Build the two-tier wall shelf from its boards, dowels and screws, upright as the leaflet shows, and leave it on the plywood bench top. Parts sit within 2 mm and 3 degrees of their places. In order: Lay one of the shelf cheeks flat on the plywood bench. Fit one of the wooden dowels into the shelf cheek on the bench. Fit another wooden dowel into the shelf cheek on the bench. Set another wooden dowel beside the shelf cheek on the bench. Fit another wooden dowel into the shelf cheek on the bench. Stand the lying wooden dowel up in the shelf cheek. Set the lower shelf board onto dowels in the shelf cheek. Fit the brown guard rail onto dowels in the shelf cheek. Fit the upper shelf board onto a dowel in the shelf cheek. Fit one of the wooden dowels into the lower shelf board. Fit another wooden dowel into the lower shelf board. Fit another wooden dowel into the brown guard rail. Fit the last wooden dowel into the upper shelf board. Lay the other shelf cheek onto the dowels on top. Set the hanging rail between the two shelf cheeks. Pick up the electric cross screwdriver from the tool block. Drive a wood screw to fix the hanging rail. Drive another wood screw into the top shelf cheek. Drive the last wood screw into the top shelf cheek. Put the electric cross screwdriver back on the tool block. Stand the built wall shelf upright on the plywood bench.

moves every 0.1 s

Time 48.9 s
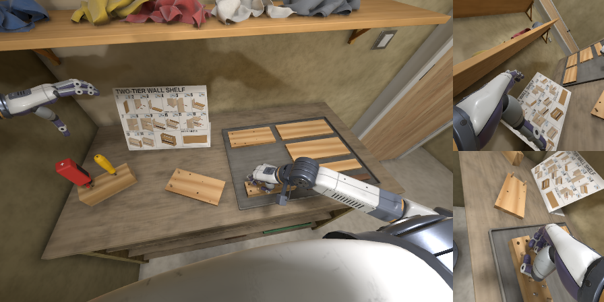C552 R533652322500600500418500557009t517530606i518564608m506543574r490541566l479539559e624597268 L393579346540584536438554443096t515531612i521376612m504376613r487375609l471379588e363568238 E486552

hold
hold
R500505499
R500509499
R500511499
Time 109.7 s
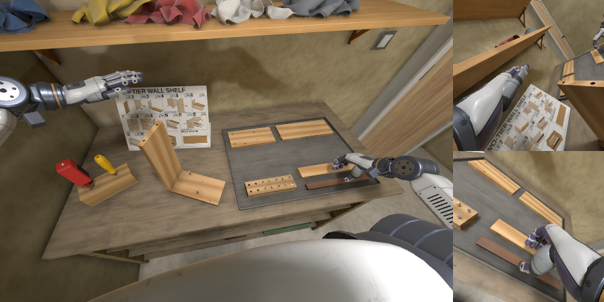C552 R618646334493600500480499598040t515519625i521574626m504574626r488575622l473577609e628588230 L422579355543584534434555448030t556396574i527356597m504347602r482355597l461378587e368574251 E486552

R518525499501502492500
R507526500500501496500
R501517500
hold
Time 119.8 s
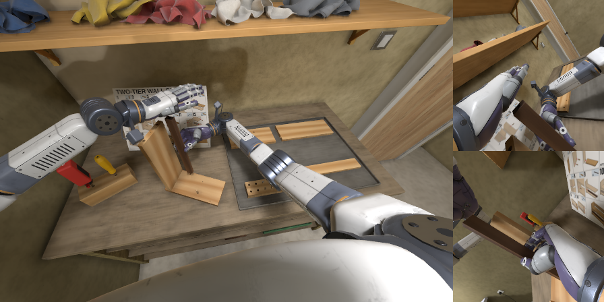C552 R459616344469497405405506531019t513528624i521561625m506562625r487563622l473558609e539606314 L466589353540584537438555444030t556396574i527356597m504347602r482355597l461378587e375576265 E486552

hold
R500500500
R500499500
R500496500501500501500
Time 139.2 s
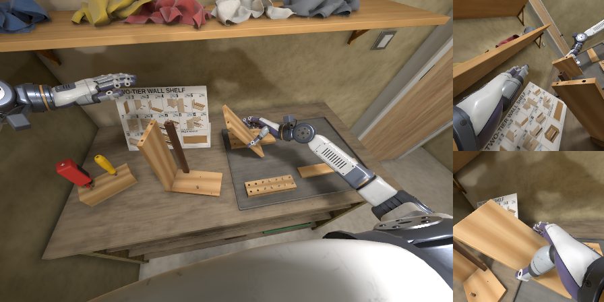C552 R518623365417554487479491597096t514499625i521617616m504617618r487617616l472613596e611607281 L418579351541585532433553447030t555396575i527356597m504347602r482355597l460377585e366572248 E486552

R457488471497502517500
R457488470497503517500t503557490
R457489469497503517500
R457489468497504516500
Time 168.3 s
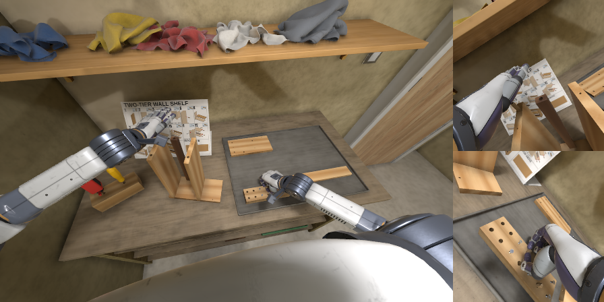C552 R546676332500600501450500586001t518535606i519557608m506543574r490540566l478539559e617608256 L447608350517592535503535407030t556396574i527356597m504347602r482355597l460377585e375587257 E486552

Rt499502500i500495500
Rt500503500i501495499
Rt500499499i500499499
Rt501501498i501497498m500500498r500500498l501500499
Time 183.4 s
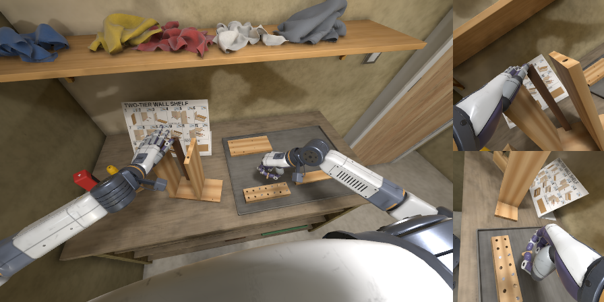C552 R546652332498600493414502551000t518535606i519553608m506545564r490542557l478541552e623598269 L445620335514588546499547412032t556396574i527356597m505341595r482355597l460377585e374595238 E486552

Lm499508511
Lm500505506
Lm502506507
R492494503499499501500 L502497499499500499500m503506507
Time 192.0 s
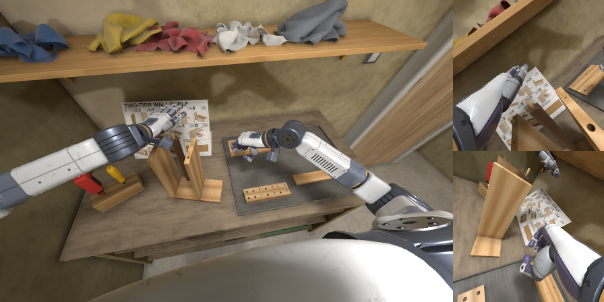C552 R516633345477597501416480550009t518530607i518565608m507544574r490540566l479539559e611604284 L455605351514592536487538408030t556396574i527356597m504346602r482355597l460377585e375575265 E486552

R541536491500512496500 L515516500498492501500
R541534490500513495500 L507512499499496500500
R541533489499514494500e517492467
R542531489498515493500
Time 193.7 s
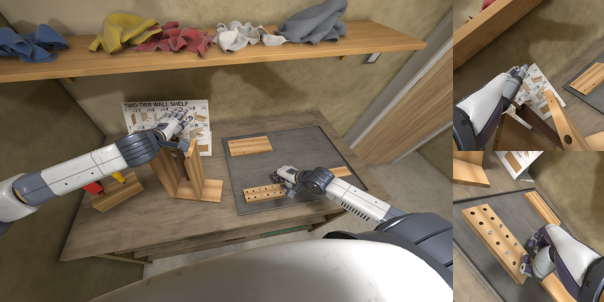C552 R561671335500600500450500586009t518530607i518565608m507544574r490540566l479539559e624600253 L459610350511593535494536407030t556396574i527356597m504346602r482355597l460377585e379579269 E486552

R500511501
R499509501
R500509500500501500500
R500509500
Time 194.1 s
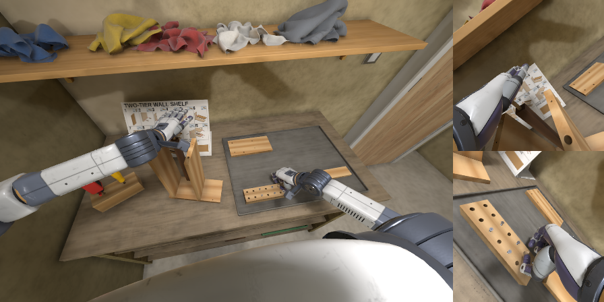C552 R561675335500600500450500587009t518530607i518565608m507544574r490540566l479539559e622602253 L459610350511593535494536407030t556396574i527356597m504346602r482355597l460377585e379579269 E486552

hold
R500502500
hold
hold
Rt500505500i501495500
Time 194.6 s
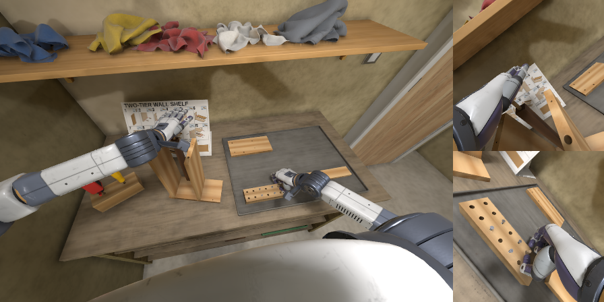C552 R561677335500600500450500587009t518530607i518564608m507544574r490540566l479539559e622603252 L459610350511593535494536407030t556396574i527356597m504346602r482355597l460377585e379579269 E486552

hold
Ri501495500
Ri500495500
Ri500495500
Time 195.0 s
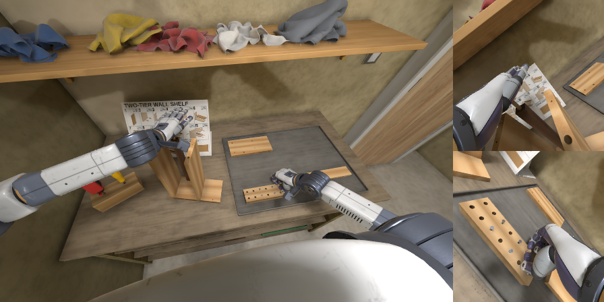C552 R561677335500600500450500587001t518535607i519557608m507544574r490540566l479539559e622603252 L459610350511593535494536407030t556396574i527356597m504346602r482355597l460377585e379579269 E486552

Rt500501500i500495500
Rt500503500i501495500
Rt500500499i500499499
Rt500502498i500498498m500500498r500500498l500500498
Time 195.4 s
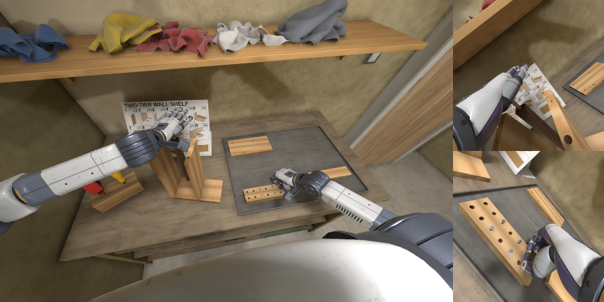C552 R561677335500600500450500587000t518535607i519555609m507544574r490540566l479539559e622603252 L459610350511593535494536407030t556396574i527356597m504346602r482355597l460377585e379579269 E486552

Rt500503497i500497497m500500497r500500497
R500498500t501504498i501496498m500500497l501500497 L500503500
R500495500m500500497r500500497 L500507500
R500491500m500500497r500500497l501501498 L500512500
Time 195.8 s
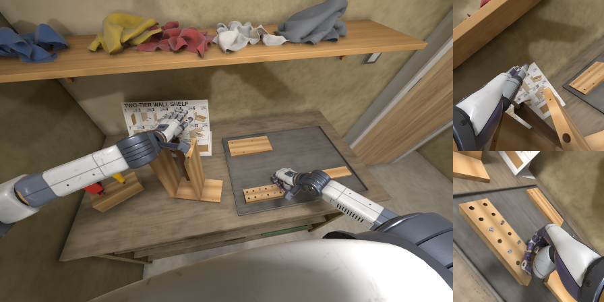C552 R561675335500600500450500587000t518535606i519554607m507544570r490540562l479539556e622603252 L459611350511593535494536407030t556396574i527356597m504346602r482355597l460377585e379580269 E486552

R500489500m500500497l500500498 L500513500
R500486500m500500497r500500497l500500498 L500514500
R500483500 L500514500
R499480500m500500497r500501498l500501498 L500515500
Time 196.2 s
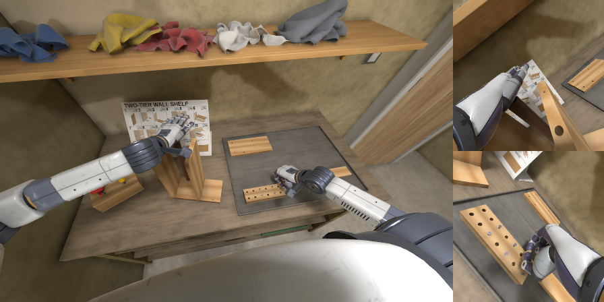C552 R561669335500600500450500587000t518535606i519554607m507544566r490540559l479539554e624600253 L459617351511593535494536407030t556396574i527356597m504346602r482355597l460377585e380583268 E486552

R498477500499499501500 L500517500e502505499
R488474503498495502500 L500520499
R472472506496490503500m500501500r500501499l500501499 L500525499
R460472509494487503500 L500531499
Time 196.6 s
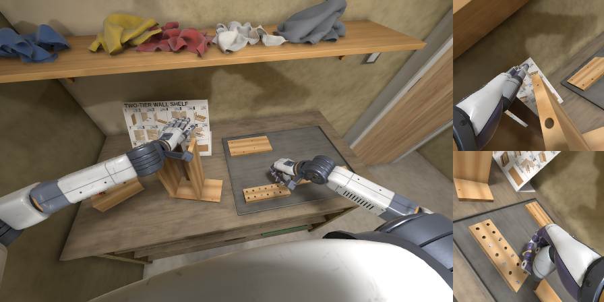C552 R553658337497600497442501582000t518535606i519554607m507544565r490541558l478541552e626596260 L459621352511593536493537407030t556396574i527356597m504346602r482355597l460377585e380585268 E486552

R455473511493485503500e487511537 L499535499499499500500
R452473511493485504500 L499537499
R453473510494485504500 L499537499
R509507502501503499500 L499502503499500500500
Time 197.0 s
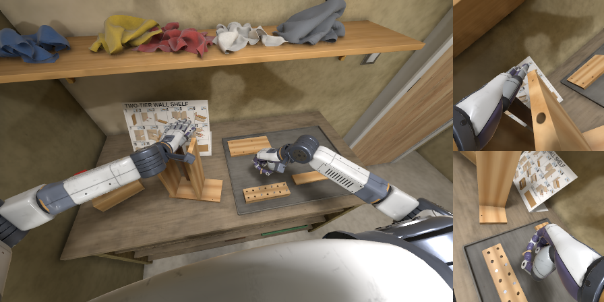C552 R535647340494599488427504569000t518535606i519554607m507545565r490541558l478541552e618601276 L459624352509593536493536407030t556396574i527356597m504346602r482355597l460377585e381587269 E486552

L499503504
L501504506503500499500
hold
hold
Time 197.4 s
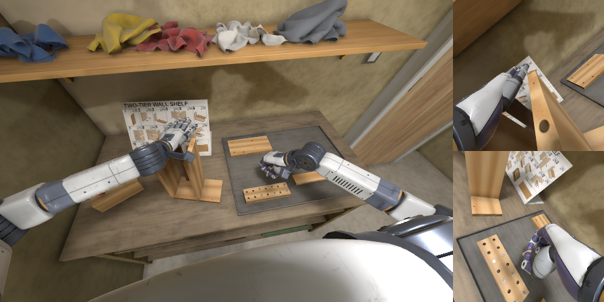C552 R544652338496600491434504575000t518535606i519554607m507545565r490541558l478541552e622598270 L459623352509593535492536407030t556396574i527356597m504346602r482355597l460377585e381586268 E486552

hold
R476487503497493502500 L497484497501499499500
R455473506495486504500 L494465495501500498500e489481497
R447466506495484504500 L483458497503506498500e477470486
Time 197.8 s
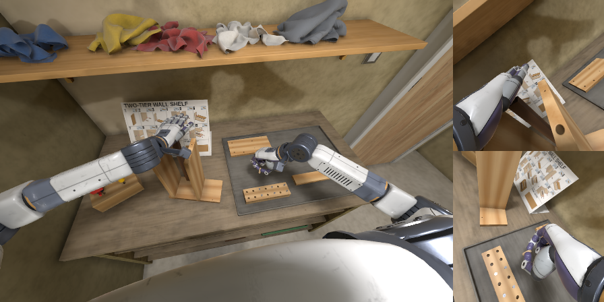C552 R532645339494599486425505566000t518535606i519554607m507545565r490541558l478541552e618601276 L457614350511593536493537407030t556396574i527356597m504346602r482355597l460377585e379583267 E486552

R452467503495486502500 L472467498504513499500
R455467500496488502500 L466477498505518499500
R457466499498490502500 L465485498505520499500
R458466497499491502500 L464490499505520499500
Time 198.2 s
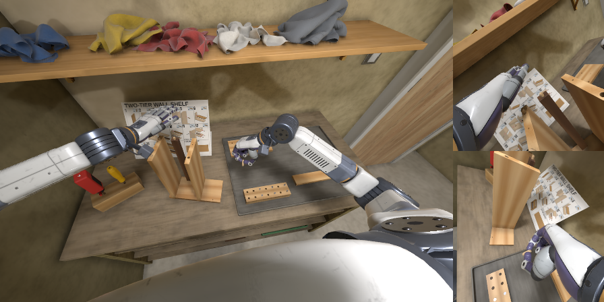C552 R514632339494598481415505553000t518535606i519554607m507545565r490541558l478541552e605606292 L445606350521590538470543415030t556396574i527356597m504346602r482355597l460377585e369571255 E486552

R461468496500491502500 L466492500505519499500
R471476497501494501500 L474493500504514499500
R482485497501497501500 L483494501503508499500
R488490497501498501500 L490497499501507499500
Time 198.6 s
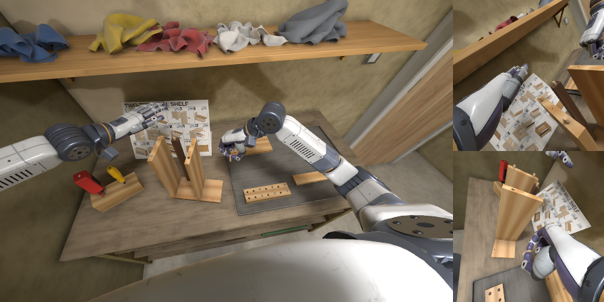C552 R503623337494598481411503546000t518535606i519554607m507545565r490541558l478541552e595607301 L436603350529588538456548424030t556396574i527356597m504346602r482355597l460377585e364558248 E486552

R489490497501498501500 L491498500501506499500
R489490498501498500500 L488497502501504500500
R487490497501498500500 L487498502501504500500e498503494
R483488496502497500500 L485498500502507500500e498516491
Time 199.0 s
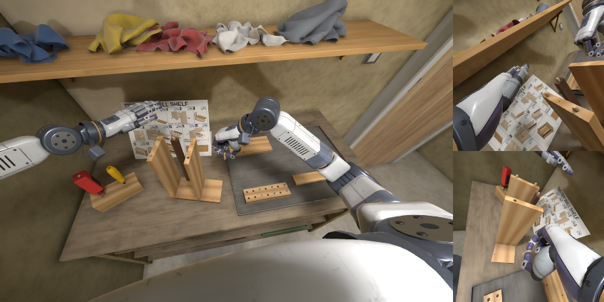C552 R498618336494598483410502543000t518535606i519554607m507545565r490541558l478541552e590607304 L431602350531587538451549428030t556396574i527356597m504346602r482355597l460377585e363553247 E486552

R477482493503496500500 L480496500503511500500e499527490
R470475491505496501500 L475493500504515499500
R464472488506496501500 L472493500504516499500
R460471486508495500500 L472493500504516499500
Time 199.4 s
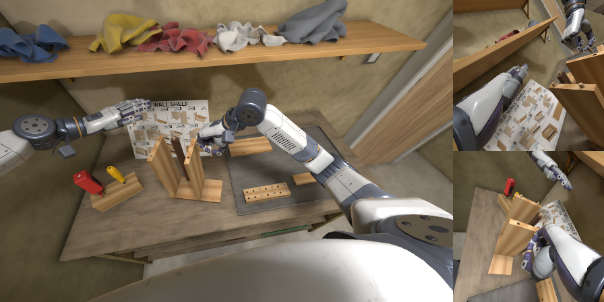C552 R485608333494599490407499538000t518535606i519554607m507545565r490541558l478541552e579605311 L421600350539585535438553442030t556396574i527356597m504346602r482355597l460377585e363564243 E486552

R462473485509495500500 L481495500503511499500
R466476486509496500500 L492498500
R473483488507497501500
R478489490506497501500 L501500500500500501500
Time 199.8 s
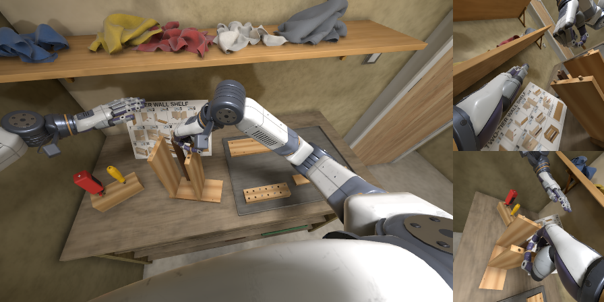C552 R472600327495600501405494532000t518535606i519554607m507545565r490541558l478541552e565601319 L418599350543584534434554448030t556396574i527356597m504346602r482355597l460377585e364566244 E486552

R486501494
R493510497502499500500 L500500500
R498511499
R500505500
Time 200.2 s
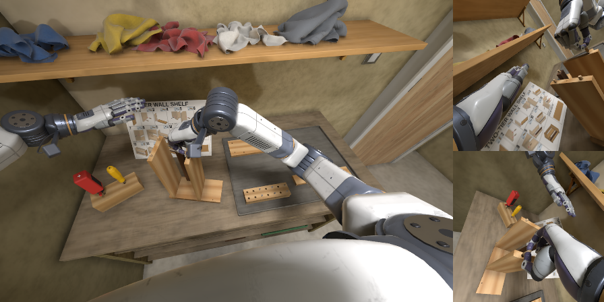C552 R469602326495600504405494530000t518535606i519554607m507545565r490541558l478541552e562602318 L417599350542584534434554448030t556396574i527356597m504346602r482355597l460377585e364566244 E486552

hold
hold
R501503501
R501505502
R501507502
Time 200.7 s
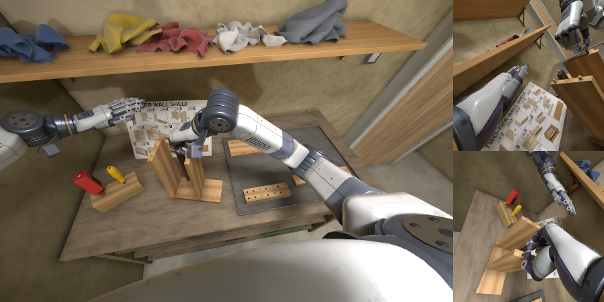C552 R469603327495600504405494530000t518535606i519554607m507545565r490541558l478541552e563603318 L417599350542584534434554448030t556396574i527356597m504346602r482355597l460377585e364566244 E486552

R500507501
R500505500
hold
hold
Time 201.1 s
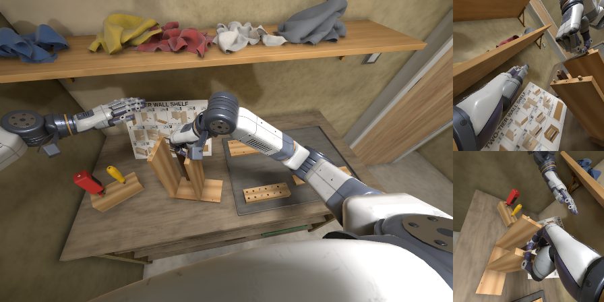C552 R469605327494600504405493530000t518536606i519554607m507545565r490541558l478541552e563604317 L417599350542584534434554448030t556396574i527356597m504346602r482355597l460377585e364566244 E486552

hold
Rt500502500i500498499
R500499500t499500500i500499500
R500498501t500498500i500502500
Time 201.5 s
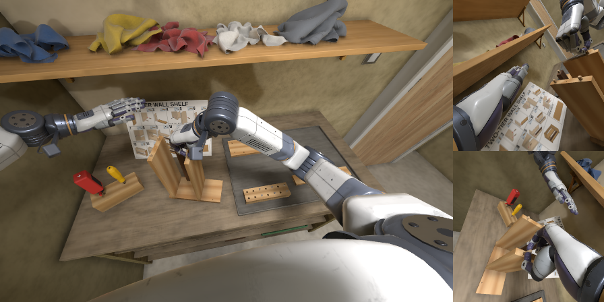C552 R469605327494600504405493530000t518535606i519554608m507545565r490541558l478541552e563604317 L417599350542584534434554448030t556396574i527356597m504346602r482355597l460377585e364566244 E486552

R500494501t500496500i500504500
R500486500t500489500i499513500m500499502r500500502l500500502
R502479502500501500500t498480504i497524501m500499505r500498503l501498503e492493507 L502500500
R511482512500503500500t498480512i497528514m500500506r500499506l501498505 L510501497500497500500
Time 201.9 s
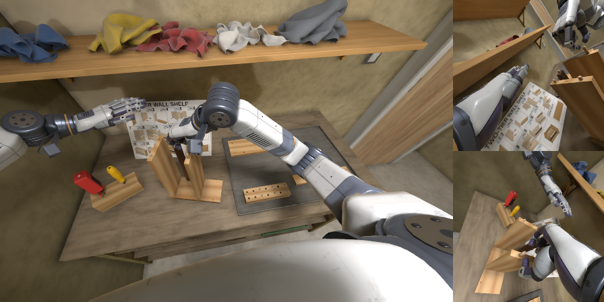C552 R470598328494600504405493531024t517519609i517573609m507544568r490540560l479540554e562601319 L418598350542584534434554448030t556396574i527356597m504346602r482355597l460377585e364566244 E486552

R521491523499506499500t498476517i497533517m500500506l500500503 L520503493499493500500
R529505530498508499500t501473512i499524512m500500504l500500503 L532504489499489501500
R531515531498509500500t499479504i500513501m499500503r500500502 L541504487499486501500
R523516523499507500500i500505498r500500502l501499503 L534502490500489500500
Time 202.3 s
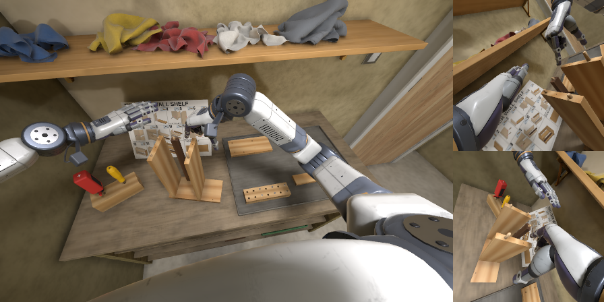C552 R481601340495600502409495542067t516490623i515601625m506544574r490540565l479539558e570601318 L431600346535585539443552437030t556396574i527356597m504346602r482355597l460377585e362562241 E486552

R513510514500504500500m500500501l500500502 L520500493500493500500e499477504
R506506508500502499500l500500501 L509502497499496500500
R504505507500502499500t500499500 L508502498499496500500
R505506506499502500500i500504499 L510502496e501479507
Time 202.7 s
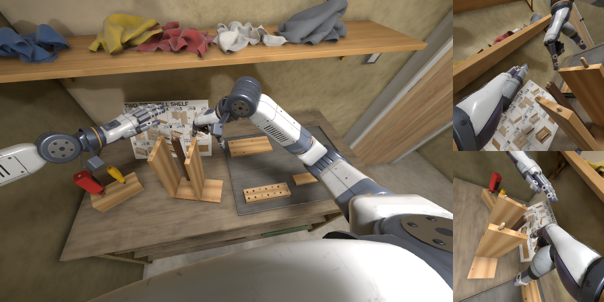C552 R484604343496600502411496545070t515488623i515602625m506544574r490540566l479539559e575602316 L436601344532585541447552433030t556396574i527356597m504346602r482355597l460377585e363553243 E486552

R507506506499502500500e503502497 L513500494e501497502
R508505507500502500500e506501497 L512502495499498500500e500515498
R507505507500502500500 L509502497500496500500e500522497
R506506506500502500500 L508501498500495500500e501520499
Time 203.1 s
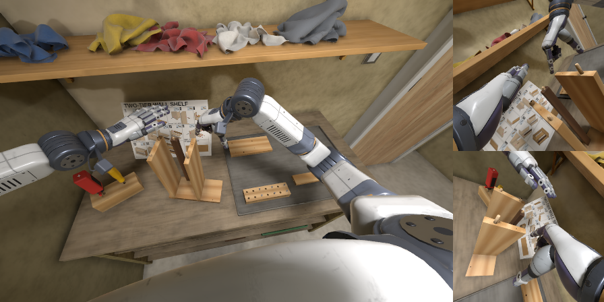C552 R487606346496600501412496548072t515488623i515605624m506544574r490540566l479539559e577602315 L440601342531586541450552431030t556396574i527356597m504346602r482355597l460377585e362555244 E486552

R507507508499503500500 L512502496500495500500e502524499
R514512515499505499500 L522502493499492501500e505533503
R521519521499507499500 L532504490499489501500e509540509
R525523525499509500500 L539504489499486501500e515546517
